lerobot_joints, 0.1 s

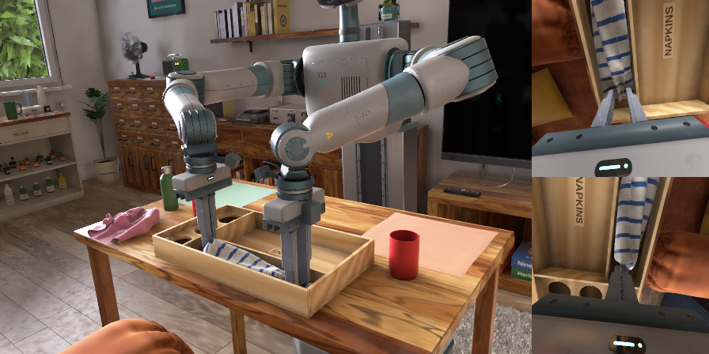R joints 92 7 -102 66 -85 81 -32, 707 -27 51, 0 0 -100, 100 0 0, 3. L joints 96 33 -112 78 99 -70 -47, 713 220 37, 2 0 -100, -100 -1 -2, 28. Torso joints 604. Base. Camera 1309 674 460, -72 -63 -28, -64 77 -6
{"right_j1.pos": 91.7, "right_j2.pos": 6.9, "right_j3.pos": -102.3, "right_j4.pos": 66.0, "right_j5.pos": -84.7, "right_j6.pos": 81.2, "right_j7.pos": -31.6, "right_grip.pos": 2, "left_j1.pos": 95.6, "left_j2.pos": 33.1, "left_j3.pos": -112.0, "left_j4.pos": 78.2, "left_j5.pos": 99.3, "left_j6.pos": -70.3, "left_j7.pos": -46.9, "left_grip.pos": 22, "t1.pos": 603.9, "forward.pos": 0.0, "left.pos": 0.0, "turn_left.pos": 0.0}

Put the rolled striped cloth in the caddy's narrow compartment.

{"right_j1.pos": 91.8, "right_j2.pos": 6.9, "right_j3.pos": -102.2, "right_j4.pos": 66.0, "right_j5.pos": -84.7, "right_j6.pos": 81.2, "right_j7.pos": -31.6, "right_grip.pos": 0, "left_j1.pos": 95.6, "left_j2.pos": 33.0, "left_j3.pos": -112.1, "left_j4.pos": 78.2, "left_j5.pos": 99.1, "left_j6.pos": -70.4, "left_j7.pos": -46.8, "left_grip.pos": 35, "t1.pos": 603.9, "forward.pos": 0.0, "left.pos": 0.0, "turn_left.pos": 0.0}
